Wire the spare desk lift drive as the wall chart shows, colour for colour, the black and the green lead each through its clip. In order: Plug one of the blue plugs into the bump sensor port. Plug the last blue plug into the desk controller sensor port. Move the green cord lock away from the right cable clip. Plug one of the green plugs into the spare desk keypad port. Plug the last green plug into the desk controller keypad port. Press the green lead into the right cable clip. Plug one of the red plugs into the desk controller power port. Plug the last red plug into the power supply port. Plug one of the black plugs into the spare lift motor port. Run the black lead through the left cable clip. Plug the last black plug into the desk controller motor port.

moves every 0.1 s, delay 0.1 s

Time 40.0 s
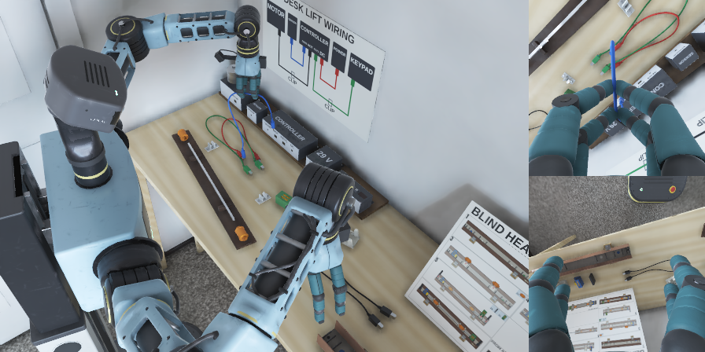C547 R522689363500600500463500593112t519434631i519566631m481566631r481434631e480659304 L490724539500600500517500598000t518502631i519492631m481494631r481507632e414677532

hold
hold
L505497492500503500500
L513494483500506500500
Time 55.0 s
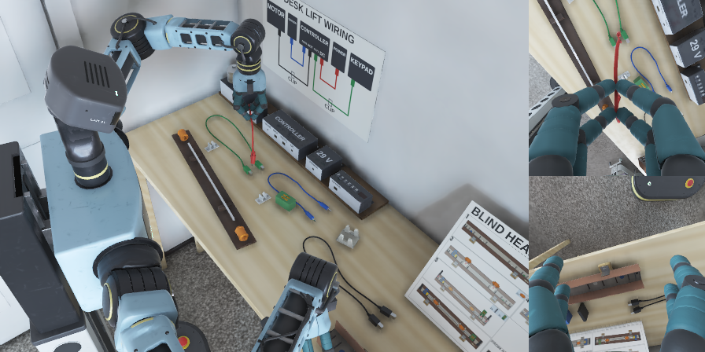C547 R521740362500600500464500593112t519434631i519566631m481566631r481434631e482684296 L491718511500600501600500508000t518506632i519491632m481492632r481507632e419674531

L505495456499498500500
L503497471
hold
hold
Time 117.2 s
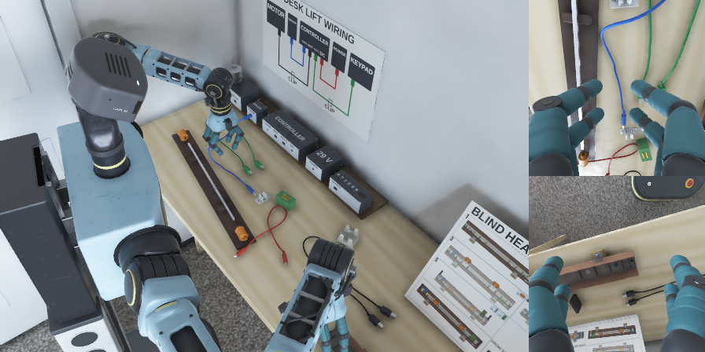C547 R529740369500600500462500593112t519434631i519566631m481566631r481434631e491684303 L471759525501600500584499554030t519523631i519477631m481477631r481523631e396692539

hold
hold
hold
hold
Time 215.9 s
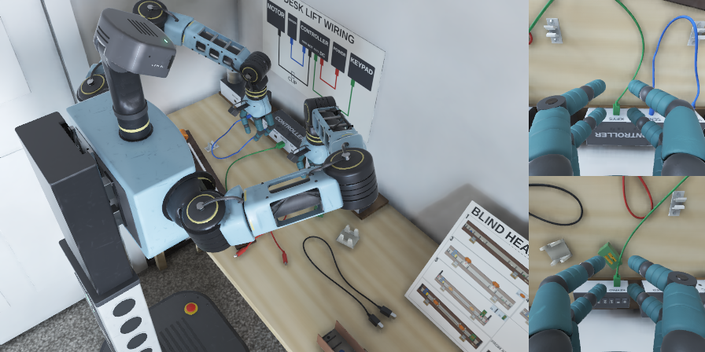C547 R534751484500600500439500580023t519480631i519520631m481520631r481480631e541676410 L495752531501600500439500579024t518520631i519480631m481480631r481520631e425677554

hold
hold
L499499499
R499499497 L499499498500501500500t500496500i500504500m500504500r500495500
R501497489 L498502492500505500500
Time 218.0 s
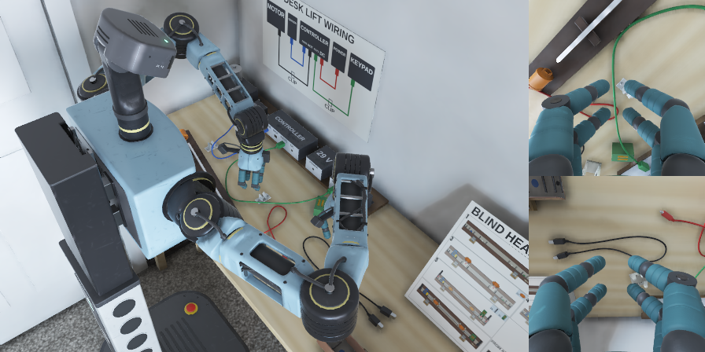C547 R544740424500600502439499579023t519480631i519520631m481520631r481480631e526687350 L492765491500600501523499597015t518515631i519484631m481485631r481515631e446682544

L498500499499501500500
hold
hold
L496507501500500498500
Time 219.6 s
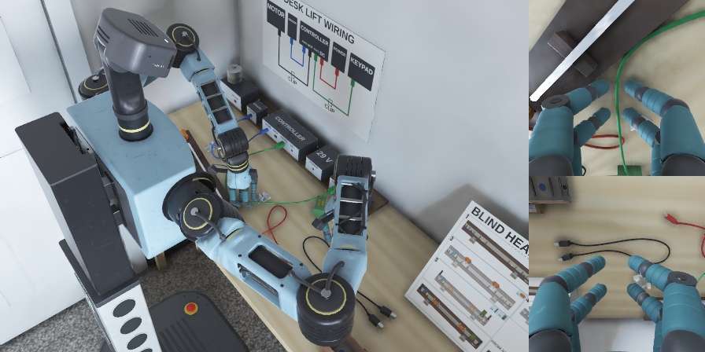C547 R545740423500600500439500580023t519480631i519520631m481520631r481480631e525688349 L487784491512599497525500597015t518515631i519484631m481485631r481515631e443691547

Lt500495500i500505500m500504500r500495500
hold
Lt500495500i500505500m500504500r500494500
Lt500495500i500505500m500504500r500494500
Lt500495500i500505500m500504500r500494500
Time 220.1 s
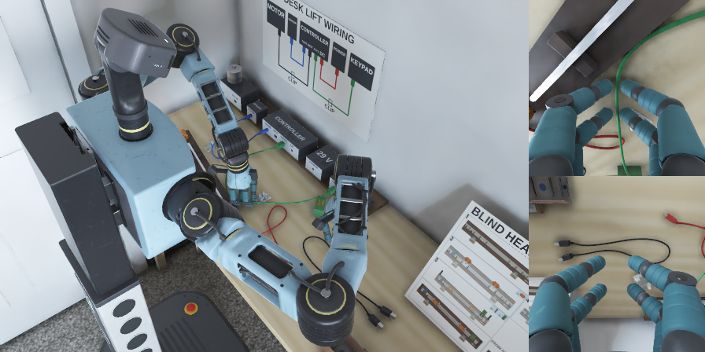C547 R545740423500600500439500580023t519480631i519520631m481520631r481480631e525688349 L487784491512599497525500597006t518511631i519489631m481488631r481511631e443691547

Lt500495500i500505500m500504500r500494500
Lt500494500i500505500m500505500r500494500
Lt500493499i500506499r500493499
Lt500493499i500508499m500507499
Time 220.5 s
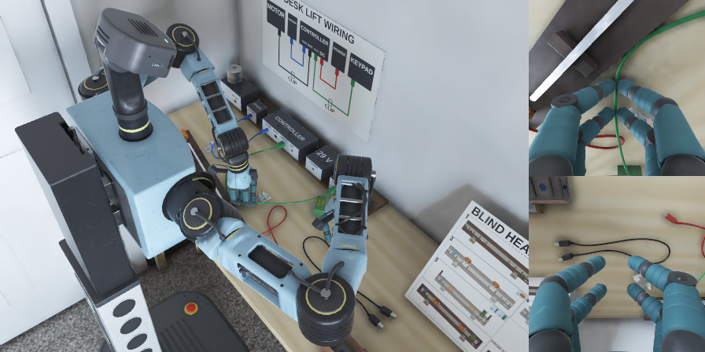C547 R545740423500600500439500580023t519480631i519520631m481520631r481480631e525688349 L487784491512599497525500597000t518508632i519491632m481490632r481507632e443691547

Lt500497498i500503498m500508498r500495498
Lt500492497i500509496m500508497r500490496
Lt500488495i500514494m500514494r500485493
Lt500486493i500519491m500518491r500480490
L499497500
L499490500
L500480501500502500500t500487494
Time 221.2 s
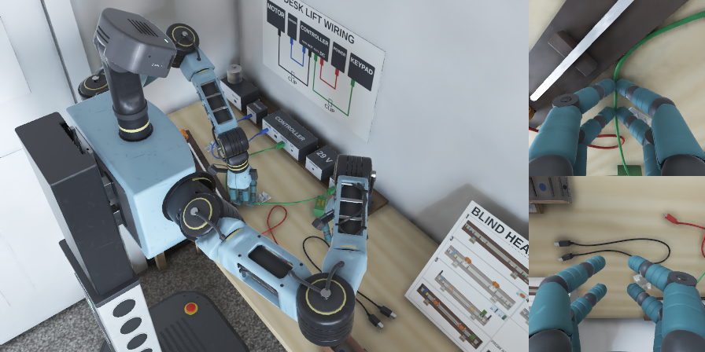C547 R545740423500600500439500580023t519480631i519520631m481520631r481480631e525688349 L487783491512599497525500597000t519506633i519491633m481491633r481506633e443691547

L502471502500505501500
L507471504501514502500t500489495i500514494m500513494r500485493
L515479507502525504500t500490496i500513495m500512495r500486494
L522488509503535506500t500489495i500515494m500514494r500485493
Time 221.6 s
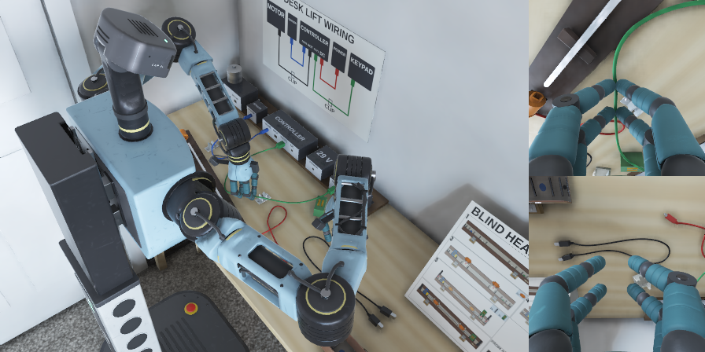C547 R545740423500600500439500580023t519480631i519520631m481520631r481480631e525688349 L488775492511599497532500595000t519506633i519491632m481490633r481506633e441687548

L526494510504541507500t500490496i500513495m500512495r500486494
L526497509505540506500t500489495i500515494m500514494r500485493
L523498507504535505500t500488495i500516493m500515493r500483492
L516499505503526503500t500487494i500517492m500516492r500482491
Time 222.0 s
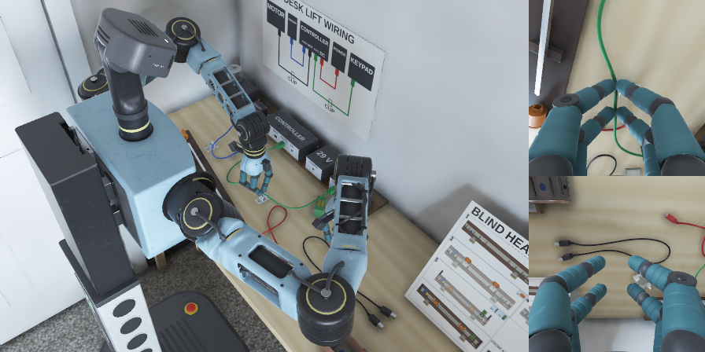C547 R545740423500600500439500580023t519480631i519520631m481520631r481480631e525688349 L496773495502600498567500574000t519506633i519491633m481490633r481506633e445685545

L508499503502515502500i500518491m500518491r500481490
hold
Lt500488495i500516493m500516493r500483492
Lt500491496i500512495m500512495r500487494
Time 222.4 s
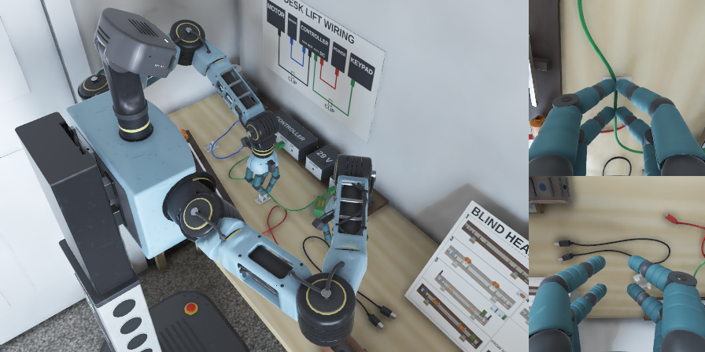C547 R545740423500600500439500580023t519480631i519520631m481520631r481480631e525688349 L499773496500600500579501561000t519506633i519491633m481490633r481506633e448686543

Li500511496m500510496r500489495
hold
L499506500e503499497
L500517500e505505496
L500524500e507512495
L500525500e506515496
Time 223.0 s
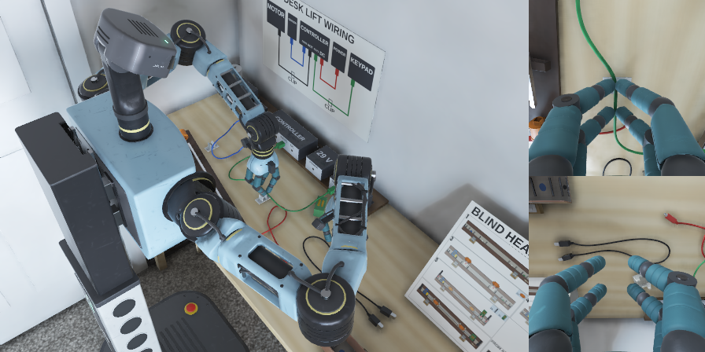C547 R545740423500600500439500580023t519480631i519520631m481520631r481480631e525688349 L500775496500600500579500561000t519506633i519491633m481490633r481506633e449686542

L499521500i500512495m500511495r500488494
L498517500t500490495i500513494m500513494r500486493
L499513500t500491496i500512495m500511495r500488494
L499512500r500488495
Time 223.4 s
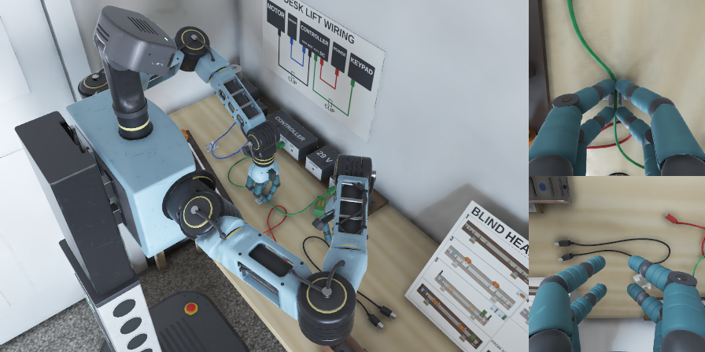C547 R545740423500600500439500580023t519480631i519520631m481520631r481480631e525687349 L500781495499600500579501561000t519506633i519491633m481490633r481506633e451690541

L499509500
L499506500
Li500513495m500512495r500487494
Lt500490495i500514494m500514494r500486493
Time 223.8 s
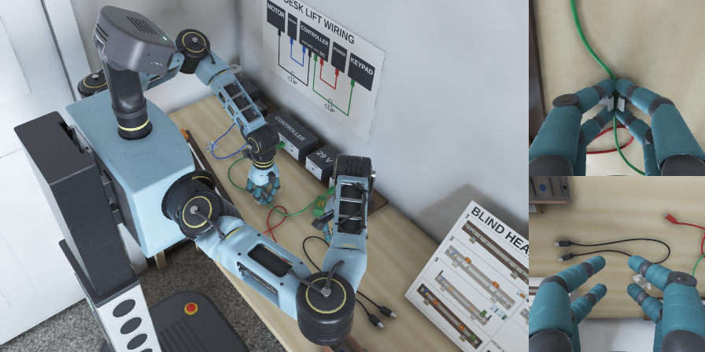C547 R545740423500600500439500580023t519480631i519520631m481520631r481480631e525687349 L500784495500600500579500561000t519506633i519491633m481490633r481506633e451691540

Lt500489495i500515494m500515494r500485493
Lt500488494i500517492m500516493r500483492
Lt500487494i500518492m500517492r500482491
Lt500490495i500515493m500515493r500485493
Lt500501497i500504496m500504496r500498496
Lt500513498i500491498m500491498r500512498
Lt500515499i500486499m500487499r500517499
Lt500517500i500483500m500485500r500519500
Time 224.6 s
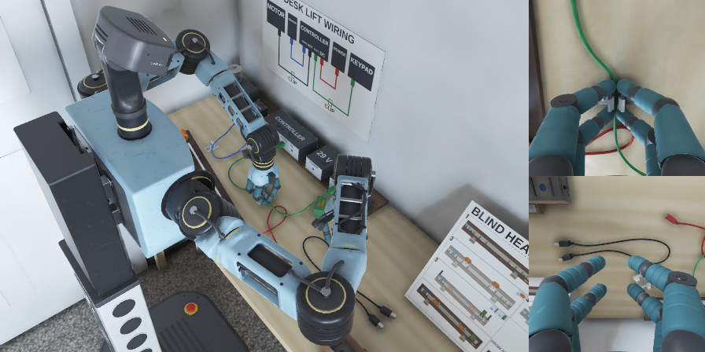C547 R545740423500600500439500580023t519480631i519520631m481520631r481480631e525687349 L500785495500600500579500561002t519509631i519491631m481490631r481507631e451691540

Lt500515501i500484501m500486501r500517501
Lt500512501i500488501m500489501r500514501
Li500491501m500491501
L498498501t500499500i500501500m500501500r500498500
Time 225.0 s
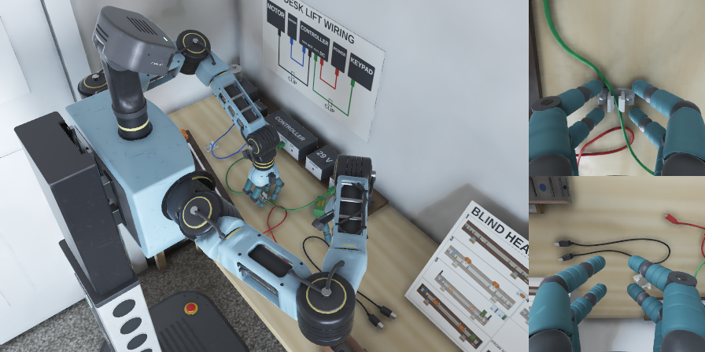C547 R545740423500600500439500580023t519480631i519520631m481520631r481480631e525687349 L500785495500600500579500561033t519525630i519476630m481477630r481524630e451691540

L498490501t500493499i500510498m500510498r500489498
L498477501t500489498i500516497m500516497r500483497
L499461500t500491498r500486497
L499446499t500502502i500495502m500495502r500505502
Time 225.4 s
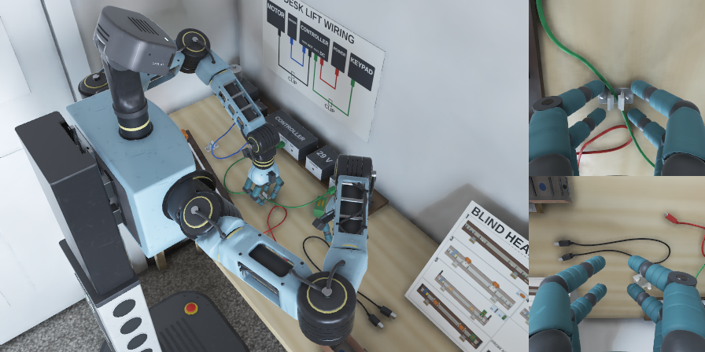C547 R545740423500600500439500580023t519480631i519520631m481520631r481480631e525687349 L500783496500600500579500561023t519521630i519482629m481482629r481518629e450690541

L499435499t500506502
L499433500
L498439500t500502500
L498454500
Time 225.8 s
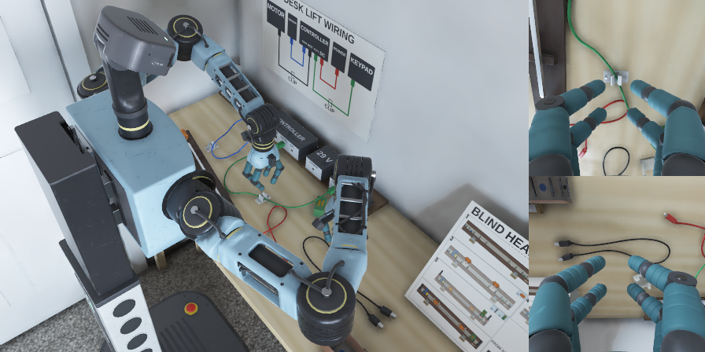C547 R545740423500600500439500580023t519480631i519520631m481520631r481480631e525687349 L500765495500600500579500561028t519523631i519479631m481479631r481521631e447681543

hold
L499487500
hold
hold
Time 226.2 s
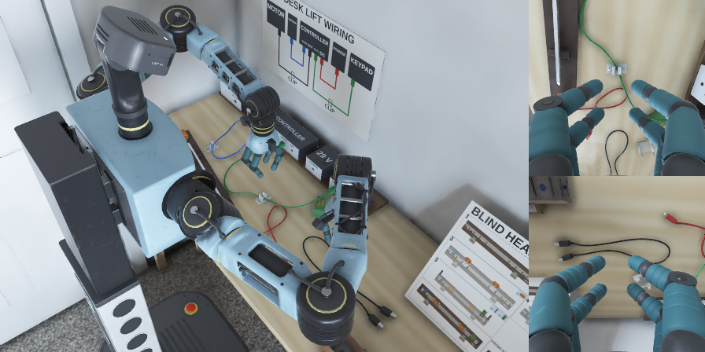C547 R545740423500600500439500580023t519480631i519520631m481520631r481480631e525687349 L500754495500600500579500561030t519523631i519477631m481477631r481523631e445676544

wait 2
Lt500502501i500498501m500497501r500502501
Lt500512503i500487503m500487503r500513503
Lt500524503i500472503m500472503r500523503
Lt500534501i500467501m500467501r500536500
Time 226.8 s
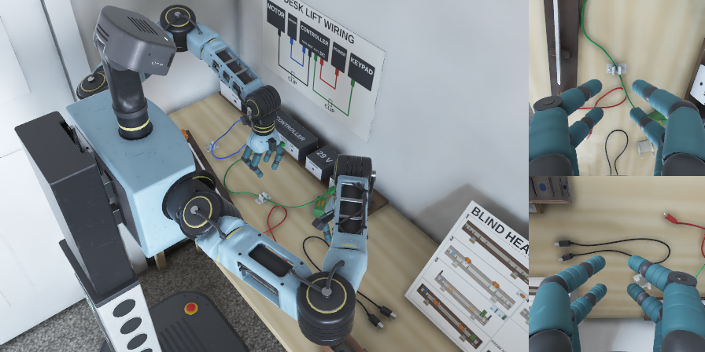C547 R545740423500600500439500580023t519480631i519520631m481520631r481480631e525687349 L500753495500600500579500561036t519526632i519474632m481474632r481526632e445676544

Lt500531497i500468497m500468497r500533497
Li500479496m500479496
Lt500510497
hold
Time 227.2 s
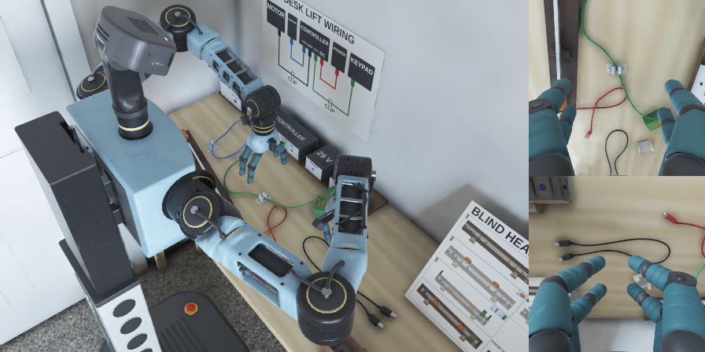C547 R545740423500600500439500580023t519480631i519520631m481520631r481480631e525687349 L500753495500600500579500561107t519562632i519439632m481439632r481561632e445676544

hold
B498496500
Lr500501500 B494485500
B489471500
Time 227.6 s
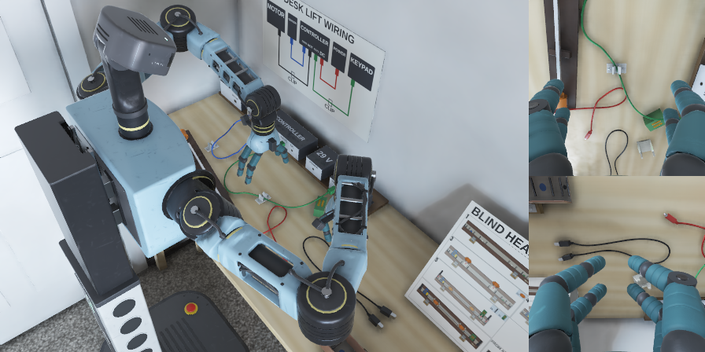C547 R545740423500600500439500580023t519480631i519520631m481520631r481480631e525687348 L500753495500600500579500561112t519566631i519435631m481435631r481565631e445676543

B484459499
B481453499
B482454499
B486463500
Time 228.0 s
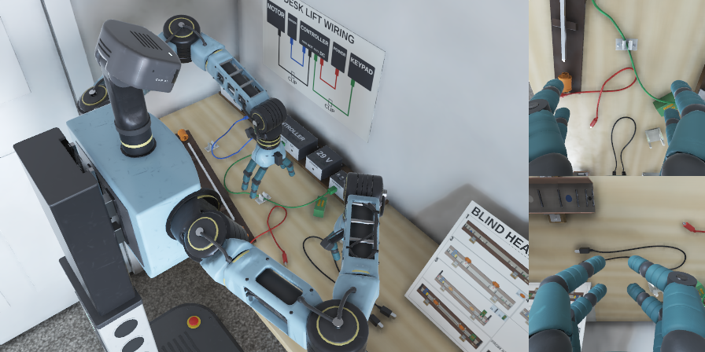C547 R549740407500600500440500580023t519480631i519520631m481520631r481480631e529687332 L504753479500600500579500561112t519566631i519434631m481435631r481566631e449676528

B491478500
hold
hold
hold
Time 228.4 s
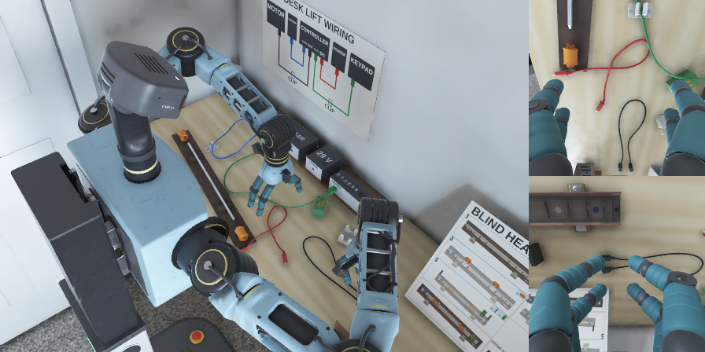C547 R553740395500600501439499580023t519480631i519520631m481520631r481480631e533687322 L508753468500600500579500561112t519566631i519434631m481435631r481566631e452676517

hold
hold
hold
hold
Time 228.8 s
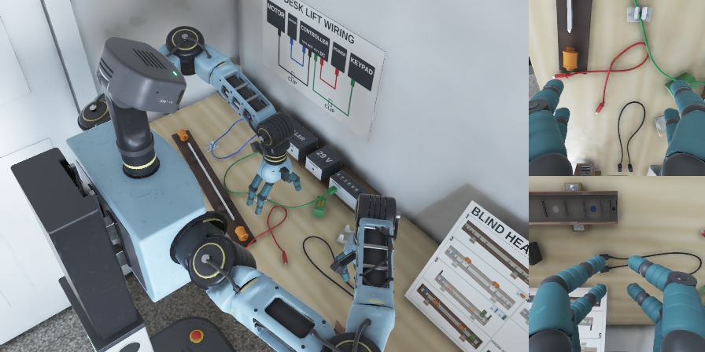C547 R552740396500600500440500580023t519480631i519520631m481520631r481480631e532687322 L507753469500600500579500561112t519566631i519434631m481435631r481566631e452676517

hold
hold
hold
hold
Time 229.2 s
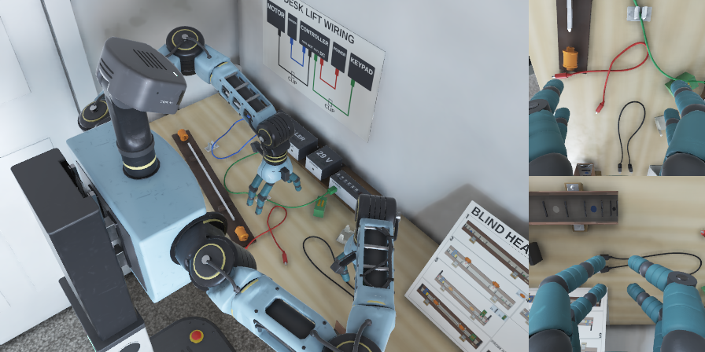C547 R552740396500600500440500580023t519480631i519520631m481520631r481480631e532687322 L507753469500600500579500561112t519566631i519434631m481435631r481566631e452676517

L501506493500507500500t500488500i500511500m500511500r500489500
L503514486501515500500t500487500i500512500m500512500r500488500
L507525476502526501500t500488500i500512500m500512500r500489500
L510533467502534501500t500488500i500511500m500511500r500490500
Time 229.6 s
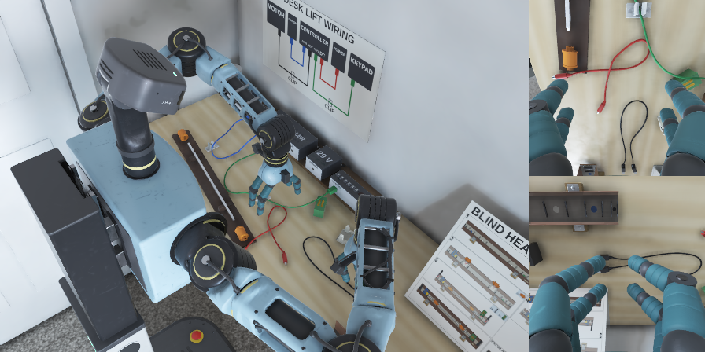C547 R552740396500600500440500580023t519480631i519520631m481520631r481480631e532687322 L508755467500600500583500556099t519557631i519442631m481442631r481559632e454677516

L512541460502537500500t500488495i500511498m500511498r500489499
L512544456502534500500t500488491i500511494m500511494r500489497
L509542459501525499500t500483483i500512488m500513488r500489491
L506536465t500485485i500517483m500517483r500485484
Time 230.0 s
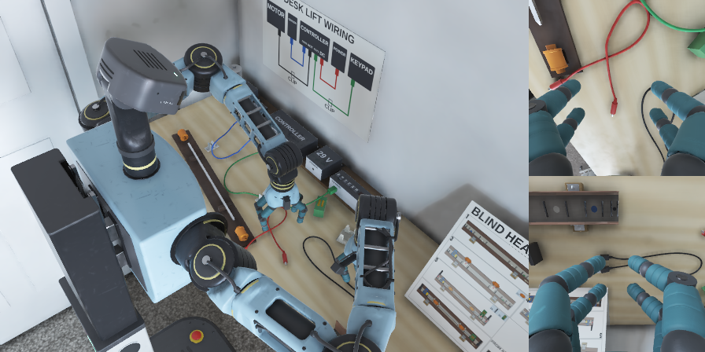C547 R552740396500600500440500580023t519480631i519520631m481520631r481480631e532687322 L512766456498600503597501523071t519542627i519455630m481455630r481546631e464684508

L503524477t500489488i500514485m500514485r500485483
Lt500492493i500511489m500510489r500488487
Lt500492497i500508493m500508493r500491491
Lt500497498i500508496m500508496r500492495
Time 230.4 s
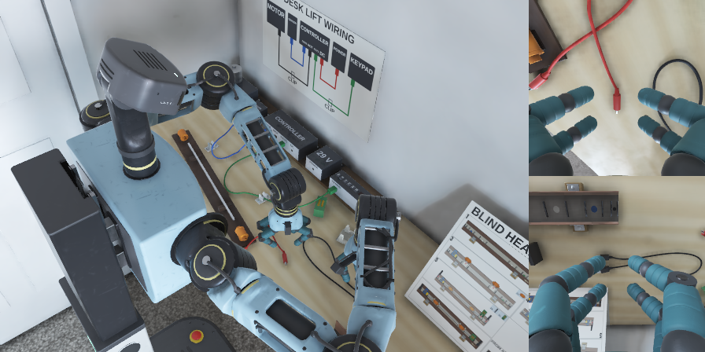C547 R552740396500600500440500580023t519480631i519520631m481520631r481480631e532687322 L514775448499600503599501511038t519526611i519472613m481472613r481530614e470690500

Lt500496499i500507498m500507498r500492497
Lt500496498i500502498m500502498r500498498
Lt500499500i500501499m500501499r500498499
Lt500499499i500504498m500504498r500497498
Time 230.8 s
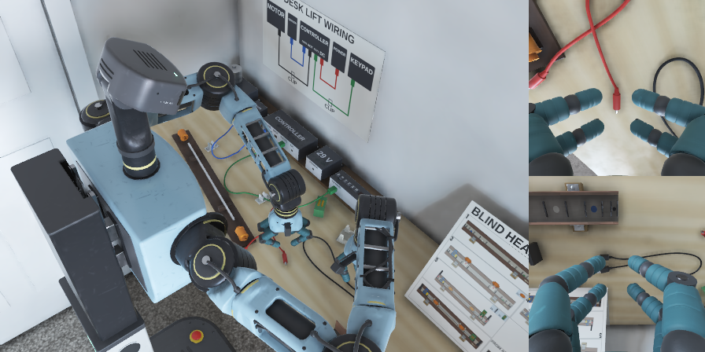C547 R552740396500600500440500580023t519480631i519520631m481520631r481480631e532687322 L514776447500600503599500511025t519520609i519479609m481479609r481521609e470690500

Lt500500501i500502500m500502500r500497500
Lt500499500i500502499m500502499r500498499
Lt500497499i500503498m500503498r500496498
Lt500500501i500500501m500500501r500500501
hold
Lt500501501
Lm500499501
L499501500
L499507499
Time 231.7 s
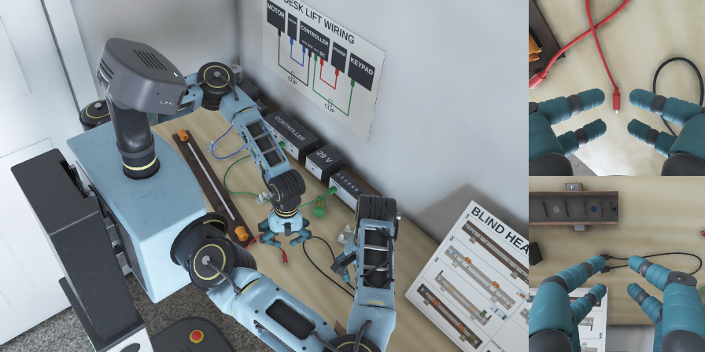C547 R552740396500600500440500580023t519480631i519520631m481520631r481480631e532687322 L514776447500600503599500511021t519519609i519481609m481481609r481519609e470690500

L499516499
L499526498
L499533498
L499532499
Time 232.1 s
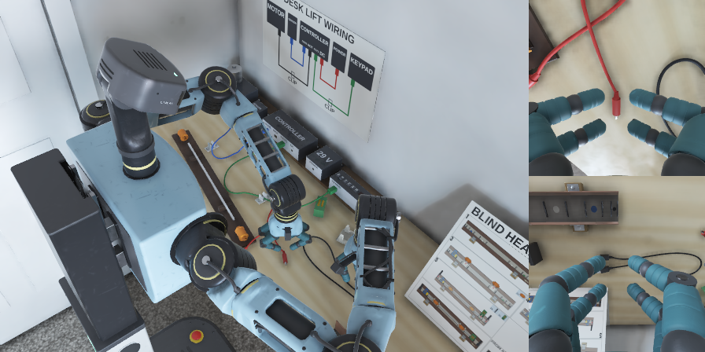C547 R552740396500600500440500580023t519480631i519520631m481520631r481480631e532687322 L514780447499600503599500511021t519519609i519481609m481481609r481519609e470692499

L499528500
L499522500
L499518500
hold
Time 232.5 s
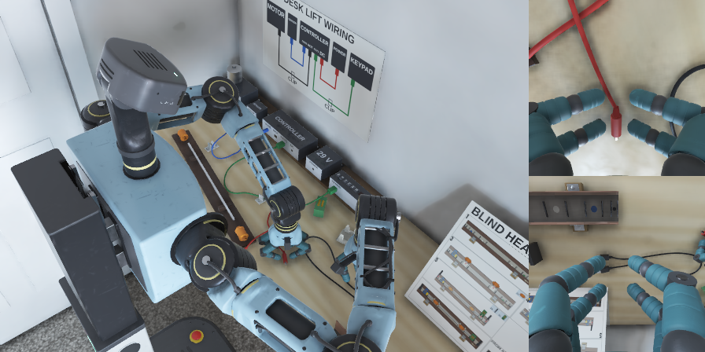C547 R552740396500600500440500580023t519480631i519520631m481520631r481480631e532687322 L514790447499600503599500511021t519519609i519481609m481481609r481519609e471698497

L498508500t500495500i500505500m500504501r500496501
L498507500501500500500
hold
Lt500496501i500504501m500503502r500497502
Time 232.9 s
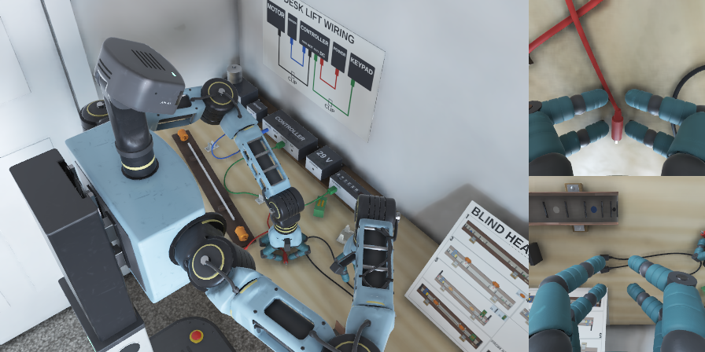C547 R552740396500600500440500580023t519480631i519520631m481520631r481480631e532687322 L514790446500600503599500511013t519514608i519485608m481485607r481515607e471699497

Lt500496501i500504501m500503502r500497502
Lt500496501i500504501m500503502r500497502
Lt500496501i500504501m500498502r500502502
Lt500496501i500504501
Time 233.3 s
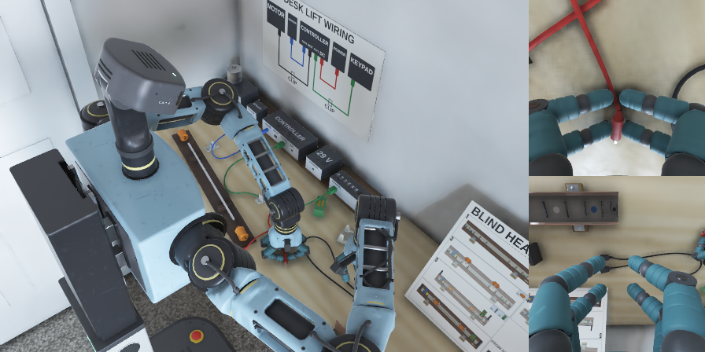C547 R552740396500600500440500580023t519480631i519520631m481520631r481480631e532687322 L514791446500600503599499511004t519509608i519490608m481488607r481513607e471699496

Lt500496501i500504501
Lt500496501i500504501
Lt500496501i500504501
Lt500496501i500502501
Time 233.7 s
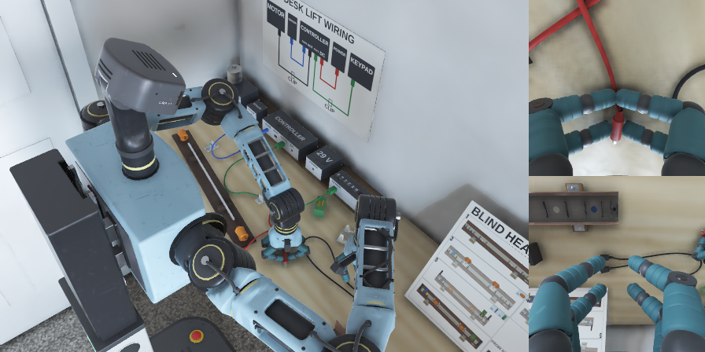C547 R552740396500600500440500580023t519480631i519520631m481520631r481480631e532687322 L514791446500600503599499511000t518505608i519492608m481487607r481513607e471699496

Lt500499500i500501499m500500501r500500501
Lt500498498i500505497m500504499r500496499
Lt500496496i500508495m500507497r500493497
hold
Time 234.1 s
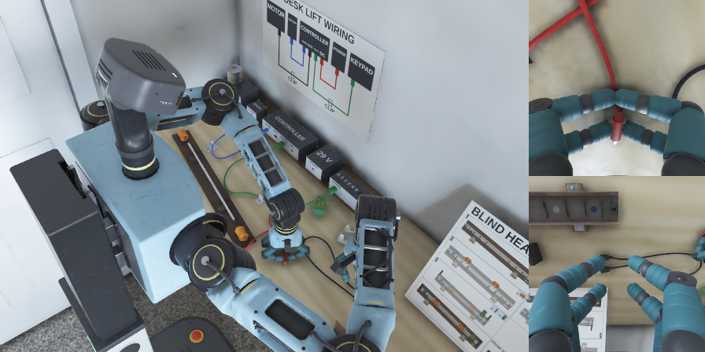C547 R552740396500600500440500580023t519480631i519520631m481520631r481480631e533687322 L514791446500600504599500511000t519505608i519492608m481488606r481512606e471699496

hold
hold
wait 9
Lt500493495i500512492m500509494r500490494
Lt500490492i500516487m500514490r500486490
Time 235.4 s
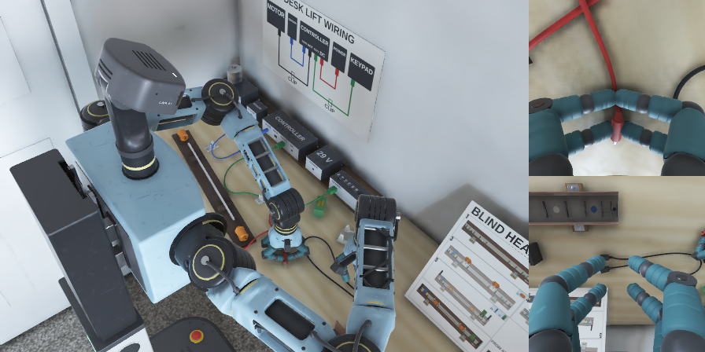C547 R552740396500600500440500580023t519480631i519520631m481520631r481480631e532687322 L514791446500600503599500511000t519505608i519492607m481489606r481511606e471699496

hold
Li500516487r500486490
L498503501
L498502501
L498501501
L498499501
L498498501
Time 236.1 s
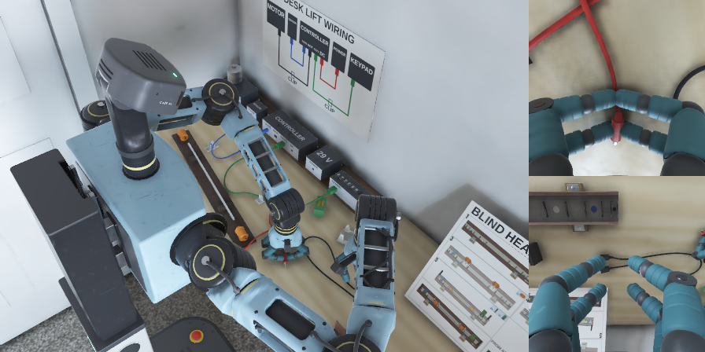C547 R552740396500600500440500580023t519480631i519520631m481520631r481480631e532687322 L514791446500600503599500511000t519505607i519493607m481490606r481511606e471699496

L498497501
L499495501
L499493500t500489491
L499492500i500516486m500514489
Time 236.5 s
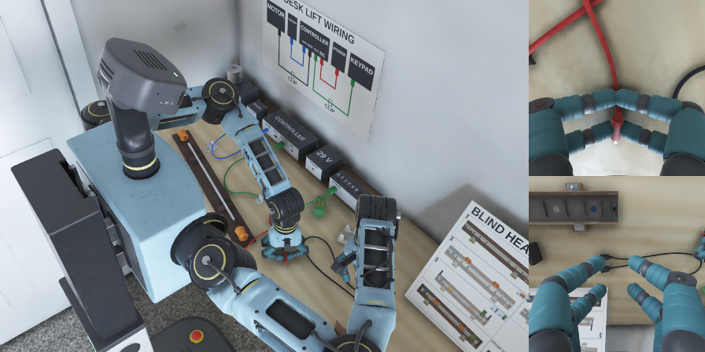C547 R552740396500600500440500580023t519480631i519520631m481520631r481480631e532687322 L514790447500600504599500511000t519505608i519493608m481490606r481510607e471698497

L499490499
L502487495r500486489
L505484490
L508479484
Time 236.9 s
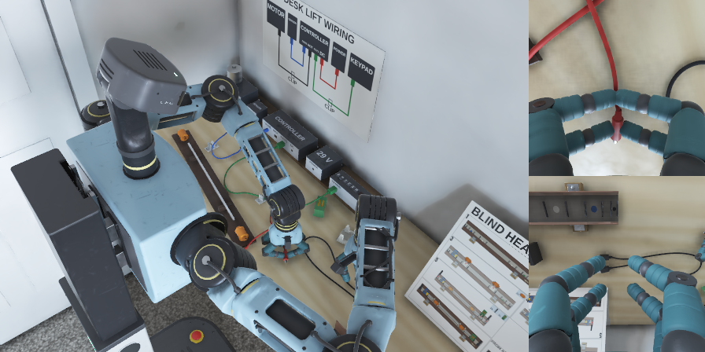C547 R552740396500600500440500580023t519480631i519520631m481520631r481480631e532687322 L514787446500600504599500511000t519505608i519493608m481490606r481511607e471697497

L511474480
L512464482
L511455488
L509447495
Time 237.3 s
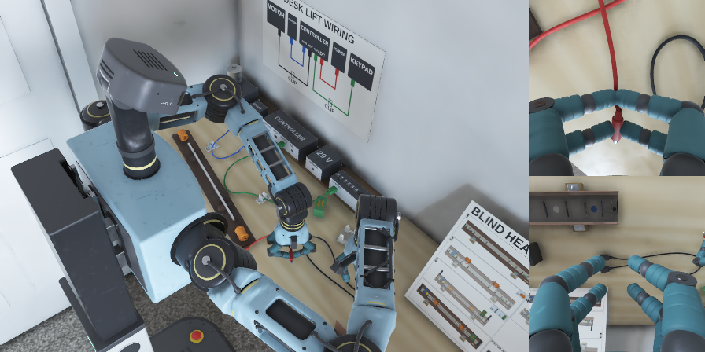C547 R552740396500600500440500580023t519480631i519520631m481520631r481480631e532687322 L518778440500600504599500511000t519505608i519493608m481490606r481511607e473694493

L508442501
L507439504e497469503
L507438505
L507438506
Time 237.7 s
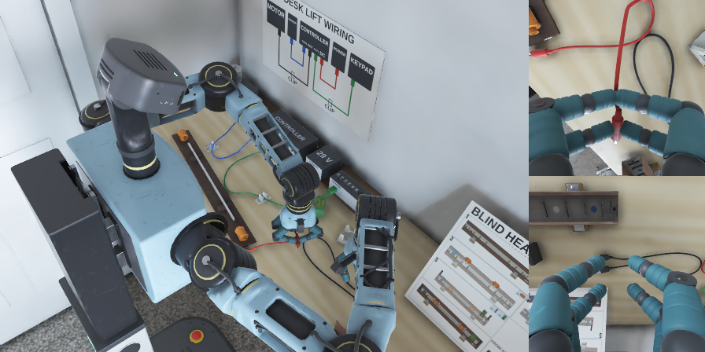C547 R552740396500600500439500580023t519480631i519520631m481520631r481480631e532687322 L521760440500600504599499511000t519505608i519493608m481490606r481511607e473686494

L506439506
L505446506
L504456504
L502472503
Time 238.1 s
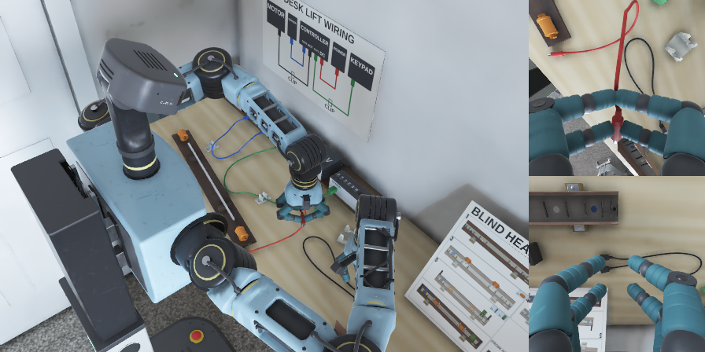C547 R552740396500600500440500580023t519480631i519520631m481520631r481480631e532687322 L523742442500600504599499511000t519505608i519493608m481490606r481511607e471677495

hold
hold
L499498501
hold
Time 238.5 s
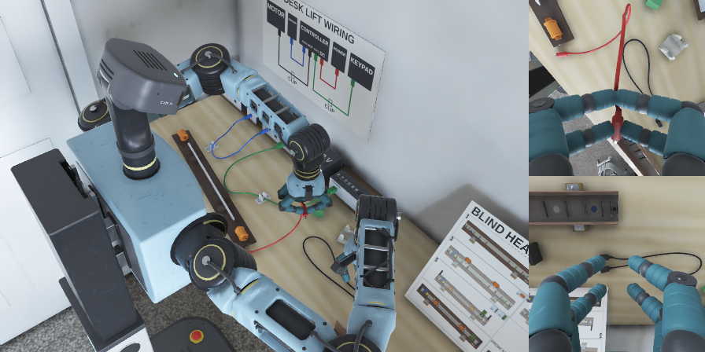C547 R552740396500600500440500580023t519480631i519520631m481520631r481480631e532687322 L524737443500600504599500511000t519505608i519493608m481490606r481511607e470674495

hold
hold
hold
hold
L498500501
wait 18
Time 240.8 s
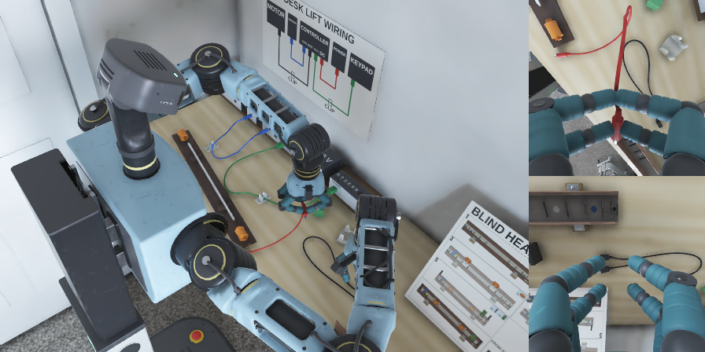C547 R552740396500600500440500580023t519480631i519520631m481520631r481480631e532687322 L524737443500600504599500511000t519505608i519493608m481490606r481511607e470674495

hold
hold
hold
hold
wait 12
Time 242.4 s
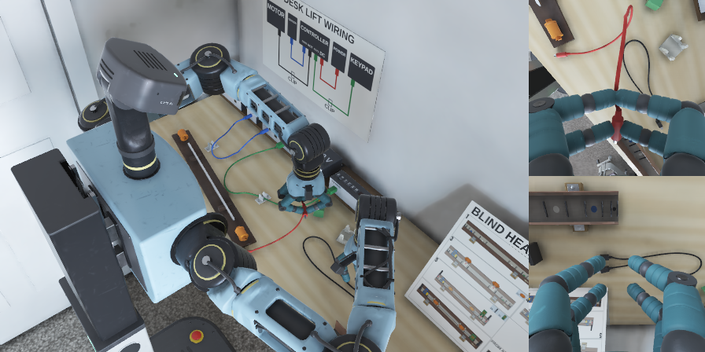C547 R552740396500600500440500580023t519480631i519520631m481520631r481480631e532687322 L524737443500600504599500511000t519505608i519493608m481490606r481511607e470674495

hold
hold
hold
hold
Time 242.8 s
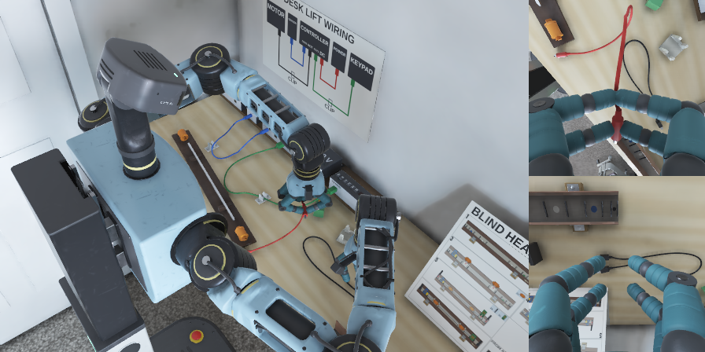C547 R552740396500600500440500580023t519480631i519520631m481520631r481480631e532687322 L524737443500600504599500511000t519505608i519493608m481490606r481511607e470674495

hold
hold
hold
hold
